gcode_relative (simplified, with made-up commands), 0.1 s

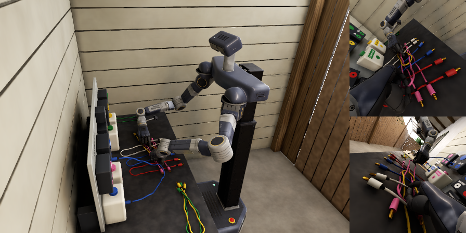R 495 -119 -9, 0 31 -95, -1 95 31, 0, tips 33 78 95, 29 110 121, 6 40 64, -10 38 59, -22 37 54. L 455 145 51, 0 0 -100, -19 98 0, 0, tips 18 -40 106, 19 -56 107, 6 -45 63, -10 -43 56, -22 -41 51. Base. Camera 652 1220 1014, -22 -83 -51, -97 24 2

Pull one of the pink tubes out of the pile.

T2 G91 G1 X-1.7 Y2.1 Z3.8 A0.0 B0.0 C0.9 S0.0
